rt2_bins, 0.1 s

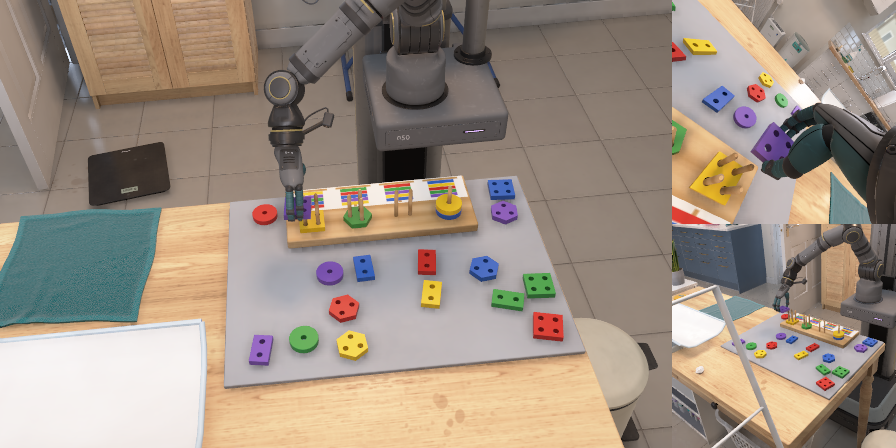R 424 -282 875, 1 0 -100, 100 -9 1, 45, tips 13 11 104, 18 68 105, 4 69 105. Base. Camera 1427 -249 1813, -71 3 -70, 9 99 -5

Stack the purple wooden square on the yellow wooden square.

0 121 132 127 128 128 132 158 128 128 128 128 128 128 128 128 128 128 128 128
